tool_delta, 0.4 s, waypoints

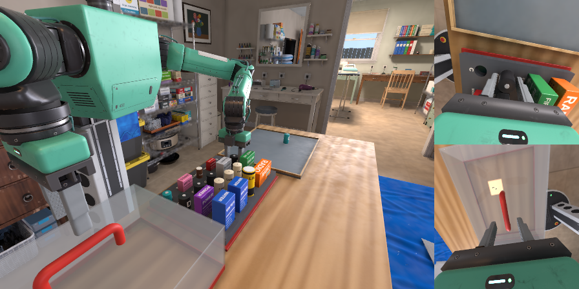R -203 199 225, 0 100 0, -85 0 53, 46. L 60 369 713, 0 100 0, 84 0 -54, 42. Camera 608, 0 39 92, 100 1 0

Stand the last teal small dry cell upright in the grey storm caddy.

L503502458500500500499
